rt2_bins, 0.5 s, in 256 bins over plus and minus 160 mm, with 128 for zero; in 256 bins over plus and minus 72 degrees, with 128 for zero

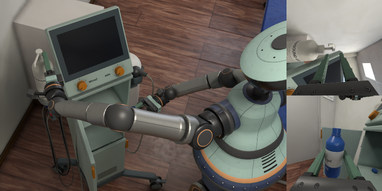R 385 279 950, -16 99 -2, 99 16 0, 53. L 593 545 1277, 98 -21 1, -1 1 100, 35. Camera -436 805 2414, 49 -35 -80, -51 -86 5

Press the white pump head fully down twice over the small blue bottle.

0 128 128 128 128 128 128 103 156 120 127 128 128 128 143
